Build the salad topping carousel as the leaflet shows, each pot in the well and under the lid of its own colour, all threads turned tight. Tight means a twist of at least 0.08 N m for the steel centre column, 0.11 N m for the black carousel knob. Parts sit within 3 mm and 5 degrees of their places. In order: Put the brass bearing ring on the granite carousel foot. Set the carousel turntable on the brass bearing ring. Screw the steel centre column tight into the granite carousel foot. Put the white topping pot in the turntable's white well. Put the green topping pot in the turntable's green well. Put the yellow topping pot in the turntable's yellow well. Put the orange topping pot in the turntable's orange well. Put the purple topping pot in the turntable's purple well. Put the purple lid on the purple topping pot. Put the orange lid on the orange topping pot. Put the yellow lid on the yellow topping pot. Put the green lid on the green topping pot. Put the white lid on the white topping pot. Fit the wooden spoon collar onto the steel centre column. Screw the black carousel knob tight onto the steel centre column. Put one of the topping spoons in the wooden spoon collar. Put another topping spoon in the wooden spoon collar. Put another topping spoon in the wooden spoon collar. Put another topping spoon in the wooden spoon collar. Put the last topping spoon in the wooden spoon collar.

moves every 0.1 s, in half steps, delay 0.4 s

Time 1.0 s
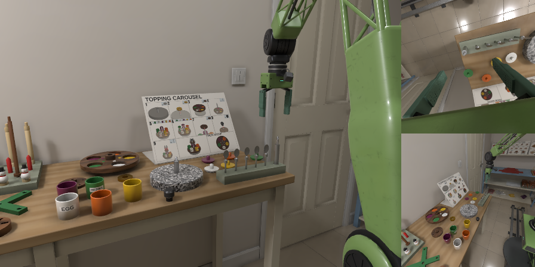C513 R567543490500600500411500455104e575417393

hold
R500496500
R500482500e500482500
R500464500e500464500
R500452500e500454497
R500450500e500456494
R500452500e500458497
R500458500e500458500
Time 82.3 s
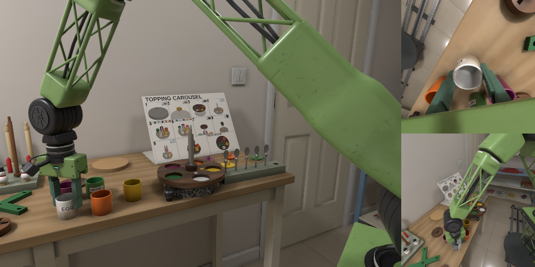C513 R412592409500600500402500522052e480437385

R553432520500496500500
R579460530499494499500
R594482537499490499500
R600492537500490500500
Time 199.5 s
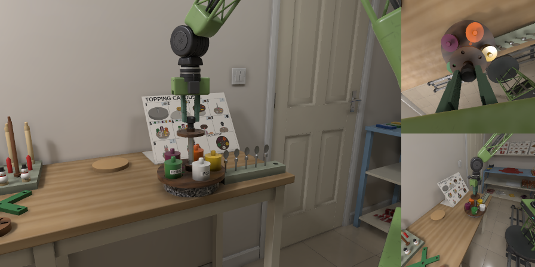C513 R491545458500600500597500526030e563407407

R499500501500580500500
R499500501500580500500
R500500500500582500500
R499500499500582500500
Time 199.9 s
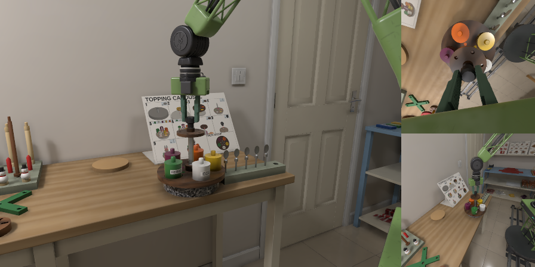C513 R491546458500600500594500466030e563407407

R497500500500582500500
R497500500500580500500
R499500501499580501500
R499500501499582501500
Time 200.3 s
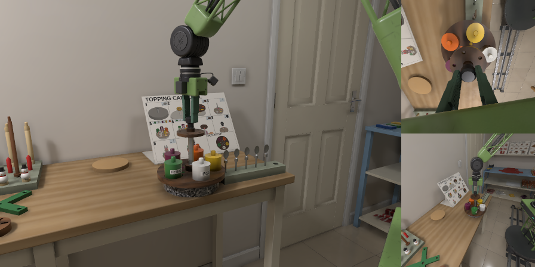C513 R492546458500600500558500419030e563407407

R497500500500582500500
R497500500500582500500
R497500500499580501500
R497500500499580501500
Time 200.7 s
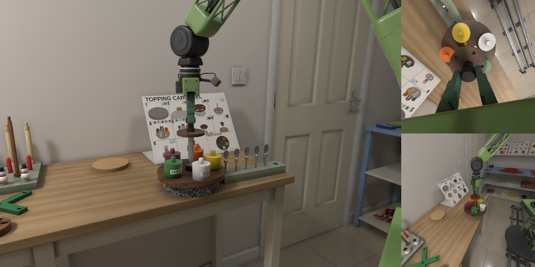C513 R492546458500600500502500400030e563407407

R497500500499582501500
R497500500499582501500
R499500501499580501500
R497500500499580501500
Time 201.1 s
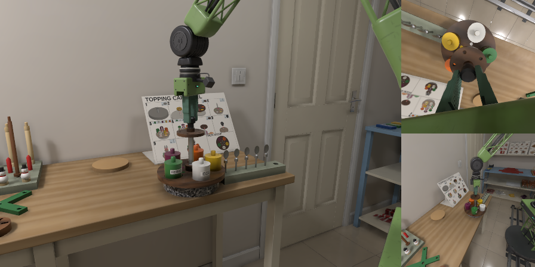C513 R492546458500600500445500417030e563407407

R497500500500582500500
R497500500500582500500
R499500501500582503500
R499500501500582503500
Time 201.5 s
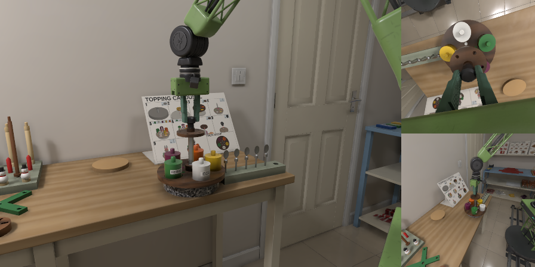C513 R492546458500600500407500463030e563407407

R499500501500580500500
R497500500500580500500
R499500501501582501500
R499500501501582501500
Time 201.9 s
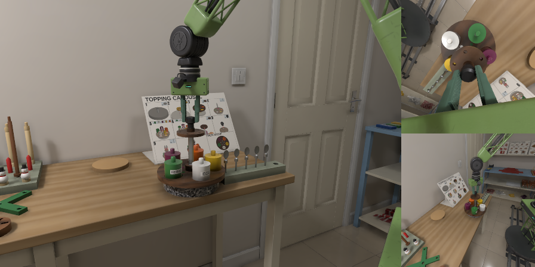C513 R492546458500600500403500523030e563407407

R499500501501582501500
R499500501501580501500
R499500501501580501500
R499500501500582500500
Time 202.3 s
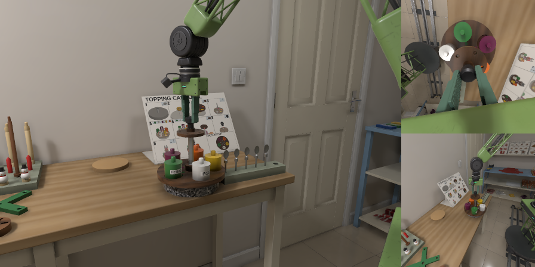C513 R491546458500600500433500574030e563407407

R499500501500582500500
R500500500501580501500
R500500500501570501500
R499500501500542500500
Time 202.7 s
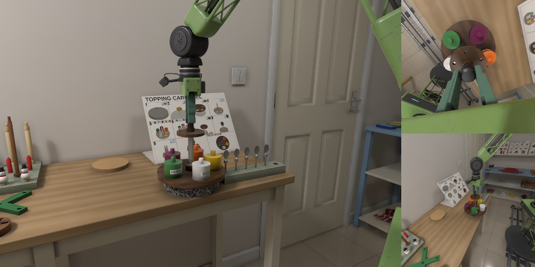C513 R491546458500600500486500599030e563407407

hold
hold
R500500500500500500510
hold
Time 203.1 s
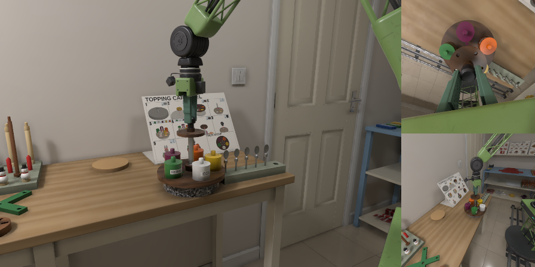C513 R491546458500600500539500592030e563407407

hold
hold
R500500500500498500500
R500500500500474500500
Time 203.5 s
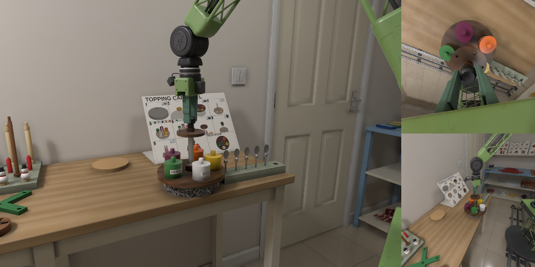C513 R491546458500600500542500591037e563407407

R500500500501444501500
R500500500501424501500
R500500500500418500500
R500500500500418500500
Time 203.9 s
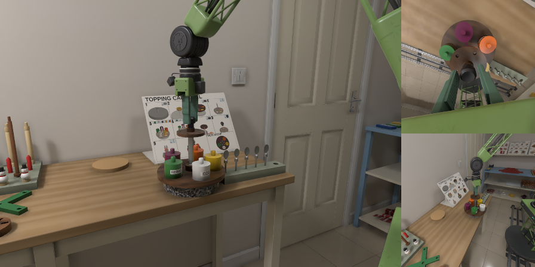C513 R491546458500600500539500592040e563407407

R500500500500420500500
R500498500500420500500
R500500500500418500500
R500500500500418500500
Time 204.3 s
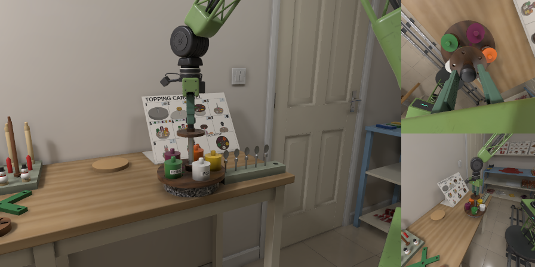C513 R491546458500600500485500599040e563407407

R500500500500420500500
R500500500500420500500
R500500500500418500500
R500500500500418500500
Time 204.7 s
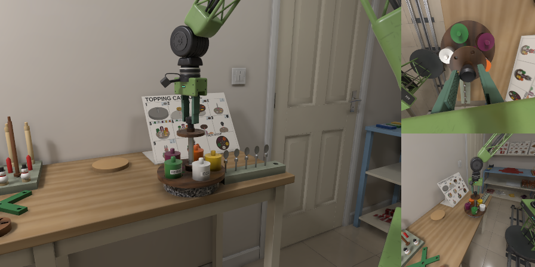C513 R491546458500600500431500573040e563407407

R500502500500420500500
R500500500500420500500
R500500500500418500500
R500500500500418500500
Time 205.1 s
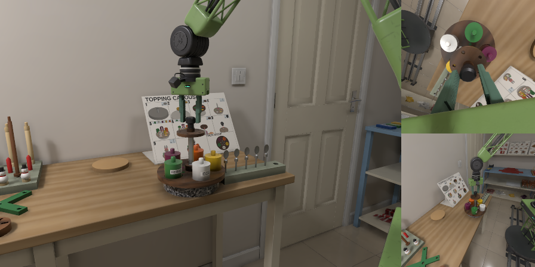C513 R491546458500600500402500521040e563407407

R500500500500420500500
R500500500500420500500
R500500500500418500500
R500500500500418500500
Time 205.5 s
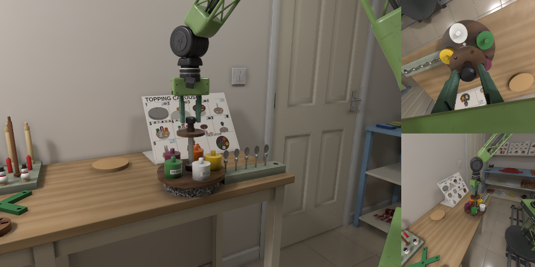C513 R491546458500600500408500461040e563407407

R500500500500420500500
R500500500500420500500
R500500500501418501500
R500500500501418501500
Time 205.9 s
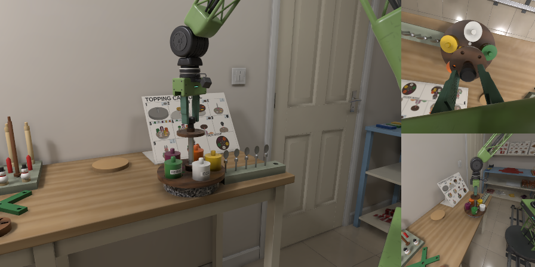C513 R491546458500600500446500416040e563407407

R500500500500420500500
R500500500500420500500
R500500500500420500500
R500498500500418500500
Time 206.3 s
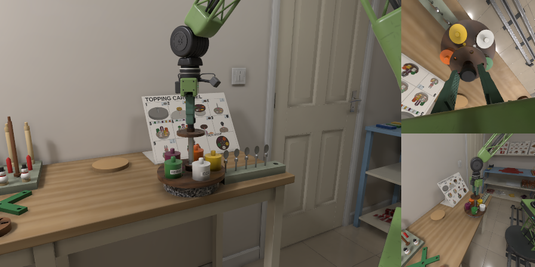C513 R491546458499600500504500400040e563407407

R500500500500418500500
R500500500500420500500
R500500500500420500500
R500500500500418500500
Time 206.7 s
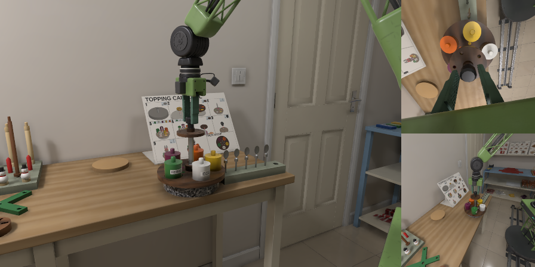C513 R491546458500600500559500419040e563407407

R500500500500418500500
R500500500500420500500
R500500500501420501500
R500500500501418501500
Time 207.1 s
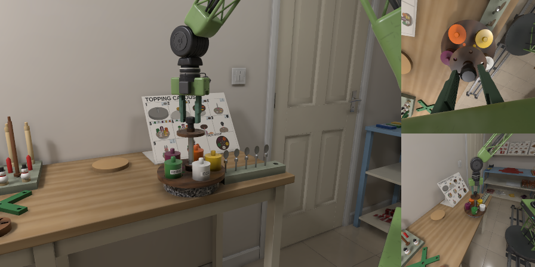C513 R491546458500600500595500468040e563407407

R500500500500418500500
R500500500500420500500
R500500500500444500500
R500500500500476500500
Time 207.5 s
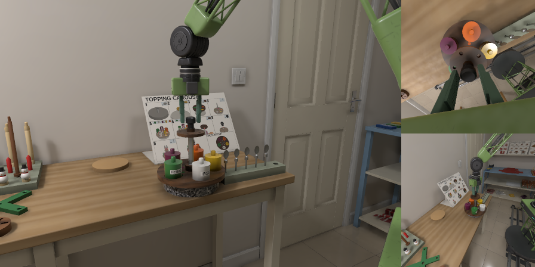C513 R491546458499600500596500527040e563407407

hold
R500500500500500500460
hold
hold
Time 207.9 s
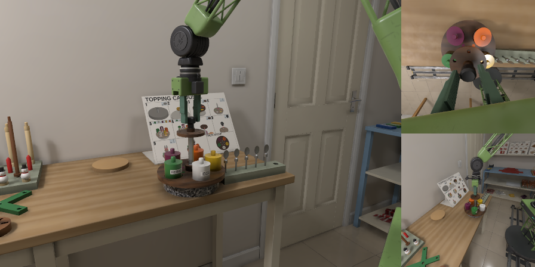C513 R491546458500600500573500569040e563407407

hold
hold
hold
hold
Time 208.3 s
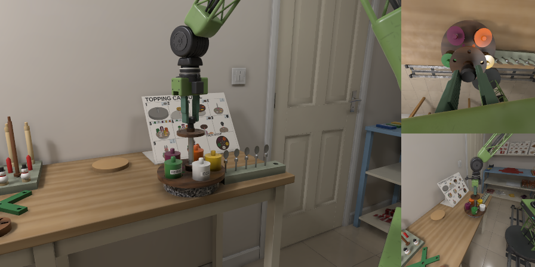C513 R491546458500600500572500569031e563407407

R500500500500524500500
R500500500500556500500
R500500500500576500500
R500500500500582500500
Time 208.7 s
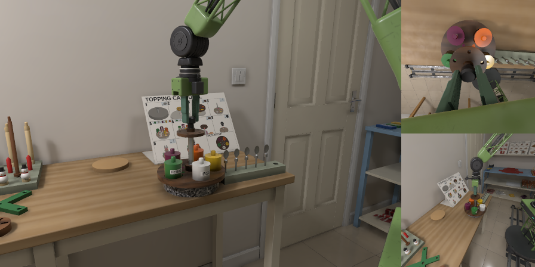C513 R491546458500600500572500569030e563407407

R500500500500582500500
R500500500500580500500
R500500500500580500500
R499500499500582500500
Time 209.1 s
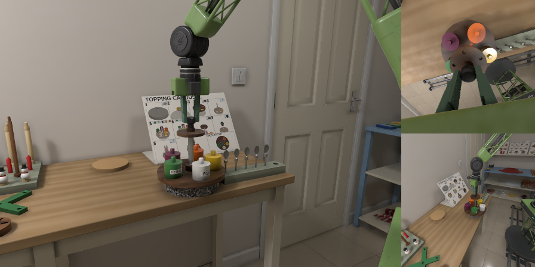C513 R491546458500600500594500533029e563407407

R499500499500582500500
R500500500500580500500
R500500500500580500500
R499500499500582500500
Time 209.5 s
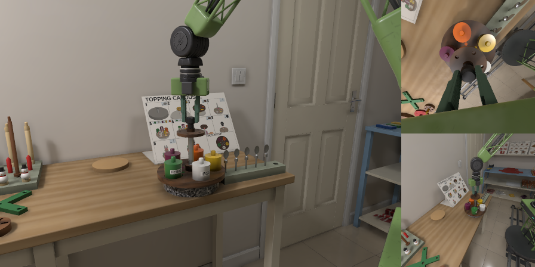C513 R491546458500600500597500474029e563407407

R499500499500582500500
R499500499499582501500
R497500500499580501500
R497500500500580500500
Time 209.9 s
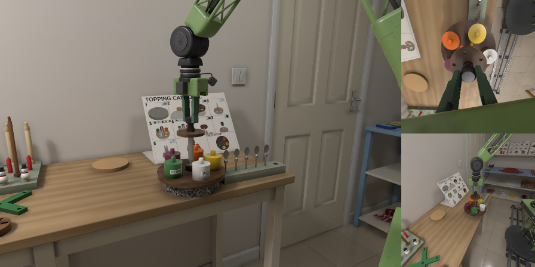C513 R492546458500600500565500424029e563407407

R497500500500582500500
R497500500499582501500
R497500500499580501500
R497500500500580500500
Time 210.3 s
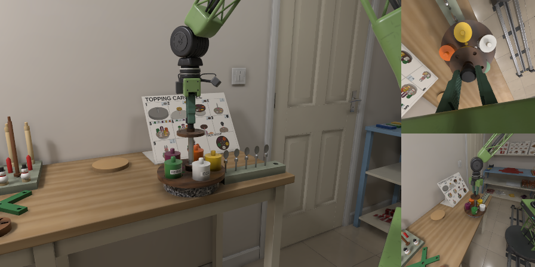C513 R492546458500600500510500400029e563407407

R497500500500582500500
R497500500499582501500
R497500500499582501500
R497500500500580500500
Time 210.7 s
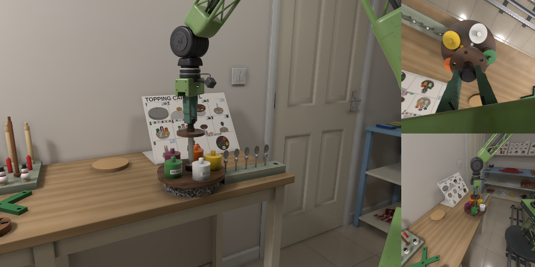C513 R492546458500600500451500413030e563407407

R499500501499580501500
R499500501499582501500
R499500501500582500500
R497500500500580500500
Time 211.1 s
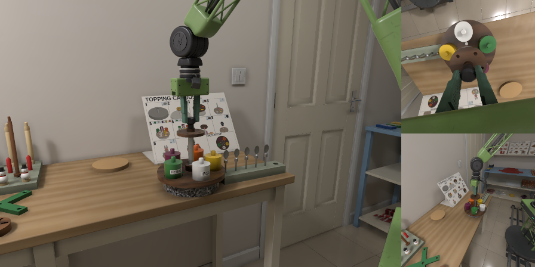C513 R492546458500600500410500456030e563407407

R499500501501580501500
R499500501501582501500
R499500501500582500500
R499500501500582500500
